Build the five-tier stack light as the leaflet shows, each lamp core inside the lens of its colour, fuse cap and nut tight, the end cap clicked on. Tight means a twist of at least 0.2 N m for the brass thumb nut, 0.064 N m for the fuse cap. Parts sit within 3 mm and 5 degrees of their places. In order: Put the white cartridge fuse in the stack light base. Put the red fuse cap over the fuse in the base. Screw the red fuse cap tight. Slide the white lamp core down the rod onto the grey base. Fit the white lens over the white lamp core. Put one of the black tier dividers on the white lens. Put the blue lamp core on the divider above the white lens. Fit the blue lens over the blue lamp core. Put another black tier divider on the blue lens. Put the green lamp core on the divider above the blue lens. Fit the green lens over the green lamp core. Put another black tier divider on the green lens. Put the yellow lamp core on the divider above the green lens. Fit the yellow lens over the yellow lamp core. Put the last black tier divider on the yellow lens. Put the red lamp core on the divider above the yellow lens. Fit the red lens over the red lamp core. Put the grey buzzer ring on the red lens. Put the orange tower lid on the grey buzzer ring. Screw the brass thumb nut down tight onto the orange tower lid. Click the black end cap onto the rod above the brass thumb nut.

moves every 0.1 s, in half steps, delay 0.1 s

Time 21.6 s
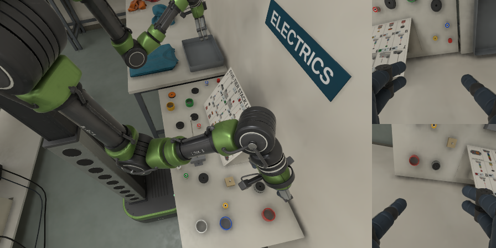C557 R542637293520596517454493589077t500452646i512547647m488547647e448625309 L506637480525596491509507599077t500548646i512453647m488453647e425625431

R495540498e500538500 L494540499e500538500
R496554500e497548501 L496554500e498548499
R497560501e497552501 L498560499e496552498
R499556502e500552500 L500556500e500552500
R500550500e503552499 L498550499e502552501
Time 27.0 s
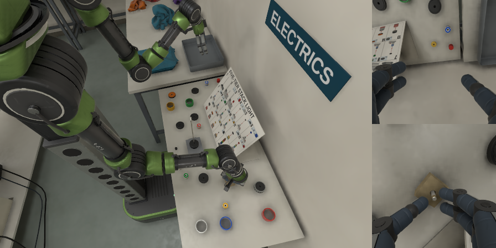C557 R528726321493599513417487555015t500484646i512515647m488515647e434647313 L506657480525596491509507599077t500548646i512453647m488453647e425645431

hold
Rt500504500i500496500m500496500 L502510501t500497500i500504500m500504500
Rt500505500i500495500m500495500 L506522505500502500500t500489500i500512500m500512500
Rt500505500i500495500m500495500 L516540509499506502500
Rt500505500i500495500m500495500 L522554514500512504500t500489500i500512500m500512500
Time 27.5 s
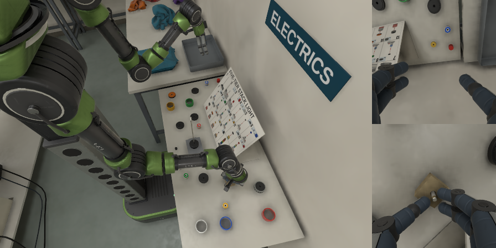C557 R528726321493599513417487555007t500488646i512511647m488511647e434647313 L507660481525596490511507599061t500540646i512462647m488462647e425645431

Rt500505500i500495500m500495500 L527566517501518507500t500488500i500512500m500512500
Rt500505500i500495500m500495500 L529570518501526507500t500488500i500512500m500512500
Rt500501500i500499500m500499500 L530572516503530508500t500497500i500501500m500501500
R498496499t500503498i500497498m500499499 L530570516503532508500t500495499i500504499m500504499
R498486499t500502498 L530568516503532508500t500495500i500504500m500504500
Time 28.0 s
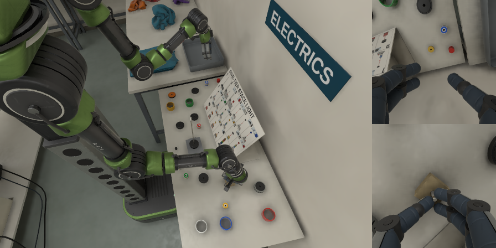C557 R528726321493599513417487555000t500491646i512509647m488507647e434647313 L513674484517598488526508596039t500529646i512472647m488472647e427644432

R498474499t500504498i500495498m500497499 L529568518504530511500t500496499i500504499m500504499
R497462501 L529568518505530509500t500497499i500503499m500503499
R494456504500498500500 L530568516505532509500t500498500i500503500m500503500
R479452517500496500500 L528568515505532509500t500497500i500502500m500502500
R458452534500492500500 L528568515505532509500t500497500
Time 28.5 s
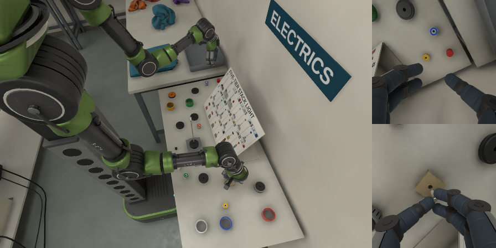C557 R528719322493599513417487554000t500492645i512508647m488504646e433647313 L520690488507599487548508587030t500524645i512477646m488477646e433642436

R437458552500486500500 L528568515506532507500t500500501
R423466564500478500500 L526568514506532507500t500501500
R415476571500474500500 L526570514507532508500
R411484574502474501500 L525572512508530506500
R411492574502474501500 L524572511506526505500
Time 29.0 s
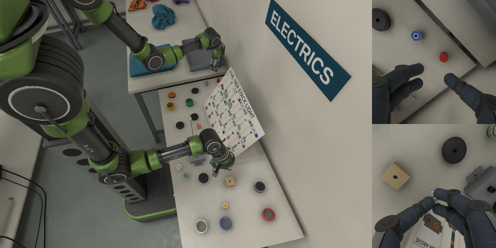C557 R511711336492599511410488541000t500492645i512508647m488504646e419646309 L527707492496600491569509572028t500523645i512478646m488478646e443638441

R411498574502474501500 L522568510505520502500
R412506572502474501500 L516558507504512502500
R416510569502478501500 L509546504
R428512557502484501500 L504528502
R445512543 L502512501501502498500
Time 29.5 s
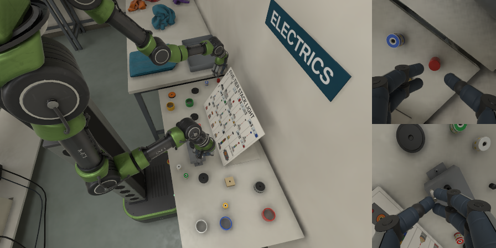C557 R493712351490599509404488525000t500492645i512508647m488504646e412645300 L530719494493600494575509566028t500523645i512478646m488478646e450633445

R466508526
hold
hold
R498500499
hold
hold
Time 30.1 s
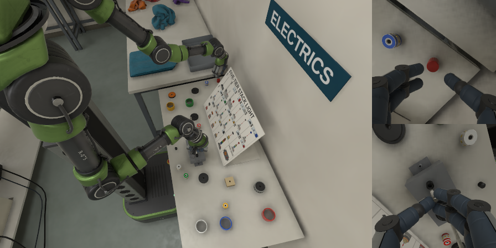C557 R489713355489599510404487523000t500492645i512508647m488504646e412645299 L530720494494600494575509565028t500523645i512478646m488478646e450633445

R499500497498500504500
R500502496495500506500 L498498499500498500500
R501504494494500508500
R501504494494500508500
R500506496
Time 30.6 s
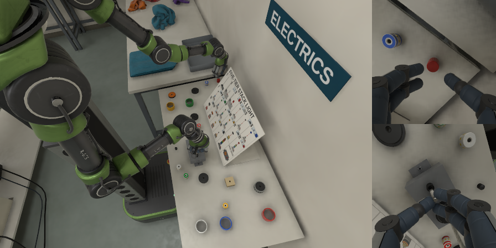C557 R489714354485599507404484524000t500492645i512508647m488504646e414645300 L530720494494600494575509566028t500523645i512478646m488478646e450633445

R499506497
R499508497
R500508500
R499508502
R499506502t500502500i500494498
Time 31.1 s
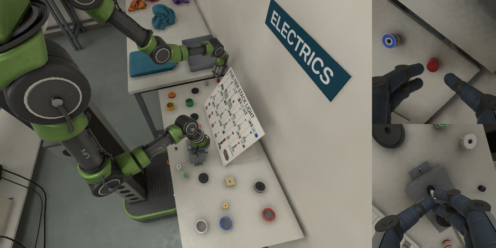C557 R490716354484599506404483524000t500492645i512508647m488504646e415645301 L530720494494600494575509566028t500523645i512478646m488478646e450633445

R499506502 L496508498
R499506502 L493518497
R499508502 L493526497
R498510499 L495530498
R499514497 L496532498
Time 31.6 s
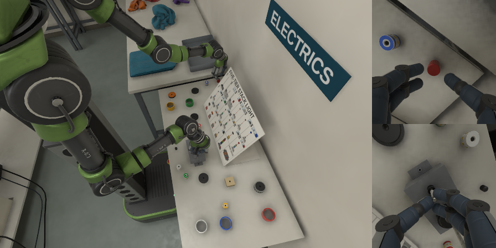C557 R490717354484599506404483524000t500492646i512507647m488504646e415645301 L530723494494600494575509566028t500523645i512478646m488478646e451633445

R499516497 L496532498
R499516497 L497528497
R496514498 L499520497
R498508499 L499512497
hold
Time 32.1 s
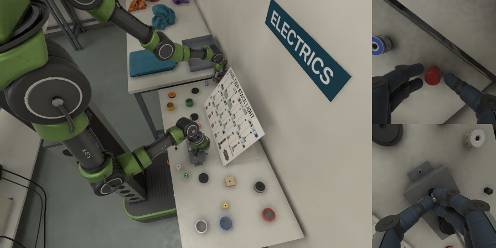C557 R490721354484599506404483524000t500492646i512507647m488504646e416646302 L529730494494600494575509566028t500523645i512478646m488478646e455629448

hold
hold
Ri500497499 Lt500496500i500503500m500503500
Rt500501500i500499500 Li500504500m500504500
R498494499t500499500i500501500m500501500 Lt500496500
R498486499t500497500i500502500m500503500 Lt500496500i500504500m500504500
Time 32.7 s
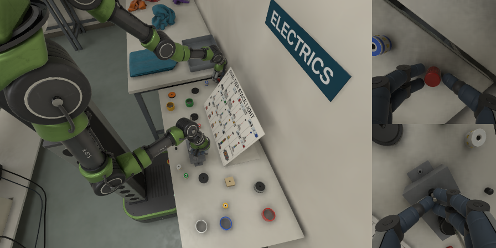C557 R490721354484599506404483524000t500491646i512508647m488504646e416646302 L530730494494600494575509566023t500520645i512480646m488480646e455629448

R498476499t500496500i500503499m500504500 Lt500496500i500504500m500504500
R500464496t500495499i500504499m500505500 Lt500496500i500504500m500504500
R506450483503502499500t500489500i500511500m500513501 Lt500496500i500504500m500504500
R515438467503506499500t500489500i500512500m500514501 L498494499t500501500i500504500m500499500
R524436447505510498500m500512501 L496474498t500498499i500501499m500502499
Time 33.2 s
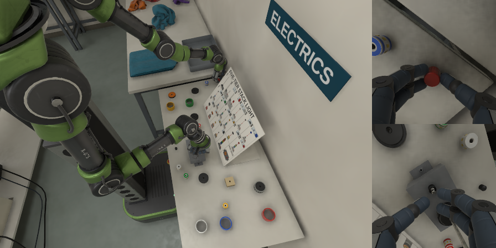C557 R491714353485599507404483524013t500483646i512515647m488512646e414645301 L530730494494600494575509566015t500516646i512484647m488484647e455629448

R532438435509512495500i500505500 L492450494500498500500t500494497i500503498m500504498
R536446426511514494500 L481424480t500492497
R538454423511514494500 L465408460500496500500t500494498i500503499
R541462420511516494500 L448412437500496500500i500504499m500504499
R543468416510516493500 L432426414500496500500t500494498i500505499m500505499
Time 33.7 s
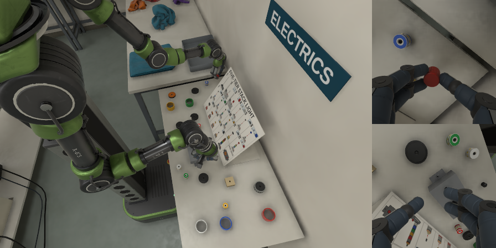C557 R499701337489598517407484533028t500477646i512522647m488522647e407644305 L525715488494600494573508567014t500515645i512484646m488484646e441639439

R544476413510516493500 L421448398499496502500
R544482413510516492500 L416466389499494502500
R542494418508514493500 L415480387
R539504425507512494500 L417488383499496502500
R532512440 L419492384499496502500
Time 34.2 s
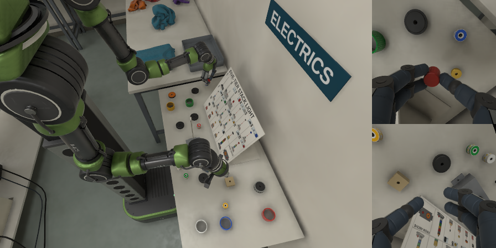C557 R509698319496597525411485542028t500477646i512522647m488522647e409645312 L508708465494600494571508570013t500515645i512484646m488484646e418646425

R523516455 L420496382499494502500
R512512473499502497500 L420498382
R504506486 L422500381499496502500
L422500381498496499500
L424502382498494499500
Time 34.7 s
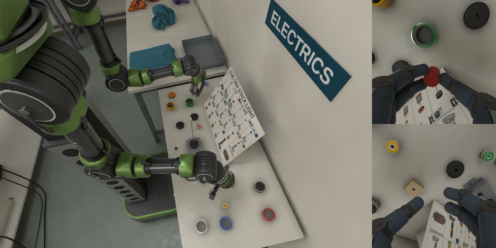C557 R512700313497597526411486544028t500477646i512522647m488522647e412645313 L491707439494600494569508572013t500515645i512484646m488484646e397646419

L425502380498494499500
L428504379499494502500
L431504376499494502500
L434504375497494501500
L439504373497494501500
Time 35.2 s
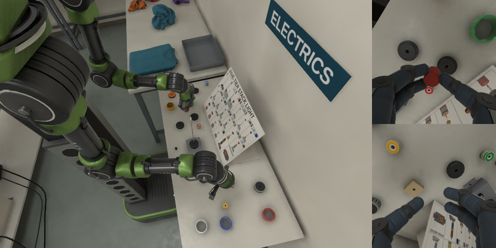C557 R512700313498597526411486544028t500477646i512522647m488522647e412645313 L476708413495600495565508575013t500515645i512484646m488484646e385644427

L442504372497494501500
L448506368497494501500
L456506366497492501500
L465506361499492502500
L474506359498492504500
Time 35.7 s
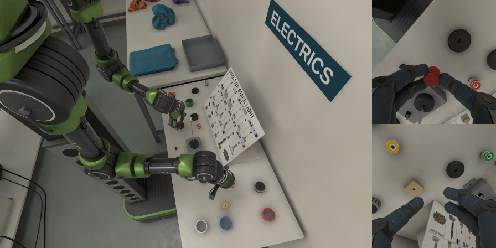C557 R512700313498597525411486544028t500477646i512522647m488522647e412645313 L466709388496600494562507578013t500515645i512484646m488484646e391645434

L490506357498492504500
L508506358497492501500
L536506369497492501500
L565506387499494502500
L591510425499496502500
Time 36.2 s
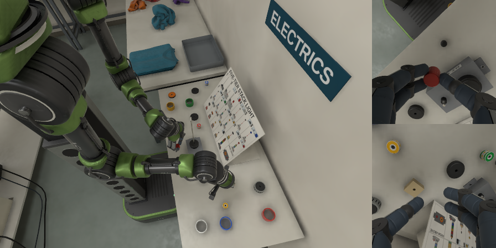C557 R512700313498597525411486544028t500477646i512522647m488522647e412645313 L469711356495600494556508582013t500515645i512484646m488484646e411647415

L607516463
L598518497498498499500
L579518514t500495499i500506498m500505498
L545512516
L519504511501500498500
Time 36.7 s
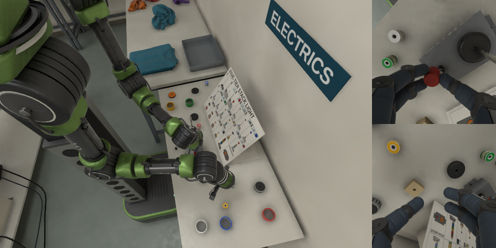C557 R512701313498597526411486544028t500477646i512522647m488522647e412645313 L488714353495600493555509583013t500515645i512485646m488485646e423644404

hold
hold
hold
hold
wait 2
R497498503 L499500502
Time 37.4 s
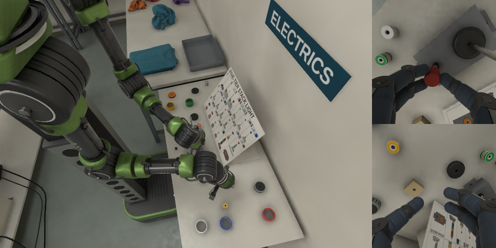C557 R512700313498597526411486544028t500477646i512522647m488522647e412645313 L489714353495600494555508583013t500515645i512485646m488485646e423644404

hold
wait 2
L499506502499500497500
L498512504500500496500
L498518504
L498518504
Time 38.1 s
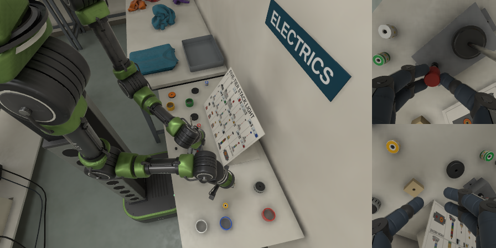C557 R512700313498597526411486544028t500477646i512522647m488522647e412645313 L489716354497600494555507583013t500515645i512485646m488485646e423644404

L497520501
L497520501
L497518501
L499514502
L500508500
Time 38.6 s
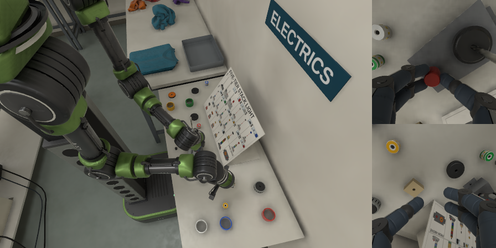C557 R512700313498597526411486544028t500477646i512522647m488522647e412645313 L489721354497600494555507583013t500515645i512485646m488485646e423644404

hold
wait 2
Lt500497499i500502499m500502499
R499498502500498500500 Lt500501500i500501500m500501500
L497492501500498500500t500502500i500499500m500498500
L497482501t500503500i500497500m500497500
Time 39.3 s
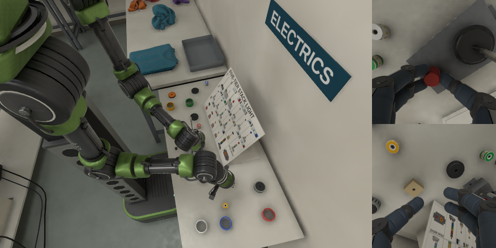C557 R512700313497597526411486544028t500477646i512522647m488522647e412645313 L489721354497600494555507583014t500516645i512484646m488484646e423644404

L497464501t500504500i500496500m500496500
L492452498500502500500t500508500i500492500m500492500
L469454486500508500500t500516500i500484500m500484500
R496500505 L439468474498514499500t500516500i500484500m500484500
R489504515 L407488473497524497500t500512500
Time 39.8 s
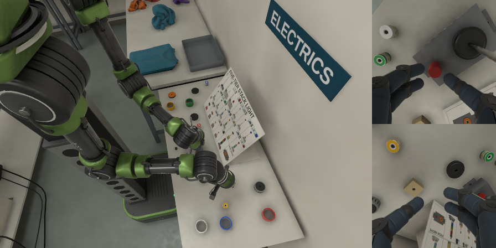C557 R512700313497597526411486543028t500477646i512522647m488522647e412645313 L488714353497600494556507583031t500525646i512476647m488476646e422645405

R480510528 L388502484494530493500
R468518547499494502500 L388508524490530489500
R458524562498488504500 L402506565484524486500
R453526575495474506500 L428500604479508484500
R450526581494460508500 L455496622478492481500
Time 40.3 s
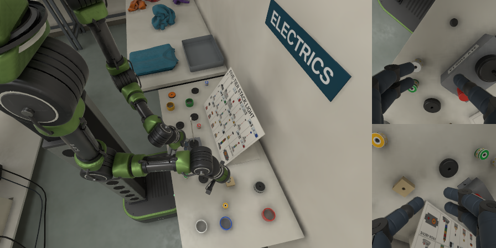C557 R508703320496597525410485540028t500477646i512522647m488522647e408645312 L467713353502599489571507570054t500536646i512465646m488465646e408647420

R451520579492448512500 L477496622480478482500
R453516575490444513500 L490498610484468482500
R457510570490442513500 L497500593486462483500
R460506568489442510500 L500502581488458483500
R462506564489442510500 L501504575490456484500
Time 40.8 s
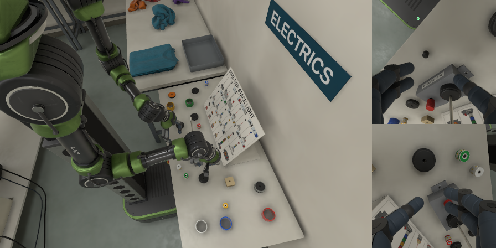C557 R497708337481597513402479508028t500477646i512522647m488522647e408645306 L462713378518596477561508579055t500536646i512465646m488465646e390642444

R465508563487442509500 L502506569491456485500
R471520564486444507500 L501508566494456484500
R481534562487450505500 L499510565496456485500
R488550545491466505500 L498516567497456483500
R494556528497482503500 L498522572496458485500
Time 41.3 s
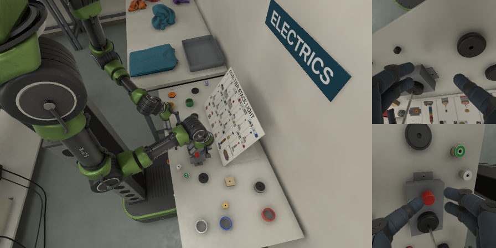C557 R490712351473596491410472467028t500477646i512522647m488522647e417646305 L462714394538590480530508595055t500536646i512465646m488465646e380638450

R495552511 L494530566499468488500
R497540503 L489532557499478493500
R498522499 L491524535
R498510499 L494512517
L498504504501498498500
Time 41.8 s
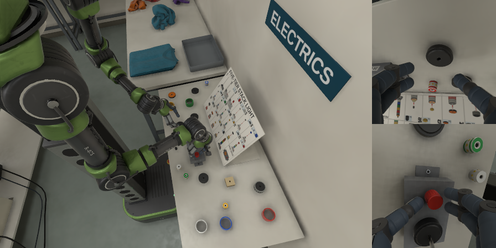C557 R489721354473596489412470463028t500477646i512522647m488522647e419646306 L461720407547587487512509599055t500536646i512465646m488465646e375636451

hold
hold
hold
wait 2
R499500497 L501498498
hold
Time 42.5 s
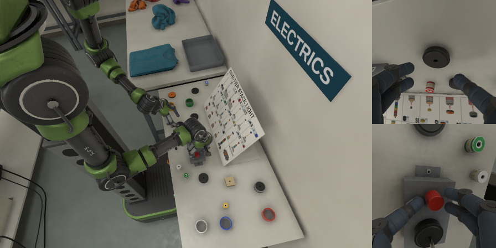C557 R489722354473596489412471463028t500477646i512522647m488522647e419646306 L461721407548587488511508599055t500536646i512465646m488465646e376636451

hold
hold
Rt500505500i500496500m500496500
Rt500506500i500495500m500495500
Ri500495500m500495500
R501498498500508500500t500506500i500495500m500495500
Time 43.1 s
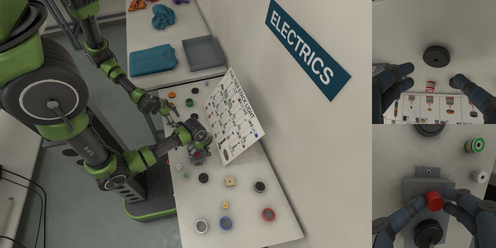C557 R489722354473596489412471463019t500481646i512518647m488518647e419646306 L462720407548587487511508599055t500536646i512465646m488465646e376636451

R500498496500542500500t500501499i500495500m500495500
R499498493500580500500t500500499i500495500m500495500
R499500493498608499500i500499500m500494500
R499500493498620499500t500505499i500499499m500498499
R499500493498622499500t500510497i500497498m500497498
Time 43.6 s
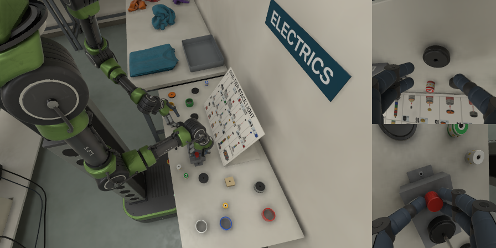C557 R489722353470595502405470507016t500480646i512514647m488513647e419646306 L462720407548587487511508599055t500536646i512465646m488465646e376636451

R498500495498624499500t500514496i500493497m500494497
R496500494498624499500t500513495i500492497m500492497
R495498496498624499500m500492497
R493498497500624500500
R492498498500622500500t500511496
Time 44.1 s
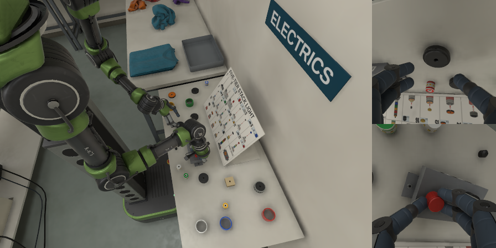C557 R489722353487596526456471585013t500483645i512514646m488514647e419646306 L462720407548587488511508599055t500536646i512465646m488465646e376636451

R494498499500622500500 L498500499
R493498501499622502500
R493498501499624502500
R495498502500624500500
R495498502500624500500
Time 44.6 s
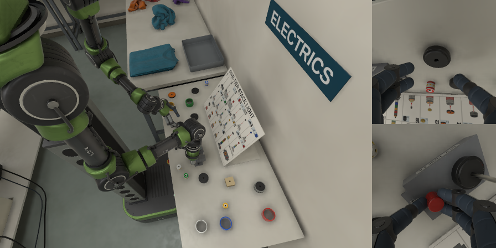C557 R489722353513596526542471586013t500483645i512514646m488514647e419646306 L462720407548587488511508599055t500536646i512465646m488465646e376636451

R496498505500622500500
R496498505502622501500
R496498505502616501500
R497498503502582501500
Rt500509497i500494498m500493497
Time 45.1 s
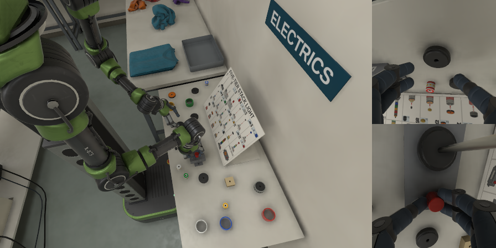C557 R488722353528596507592471525013t500484645i512514646m488514647e419646306 L462720407548587488511508599055t500536646i512465646m488465646e376636451

R500498500500514500500t500507498m500494498
R500498500500504500500i500495498
hold
R498498499
hold
Rt500504499i500497499m500497499
Rt500499500i500499500m500499500
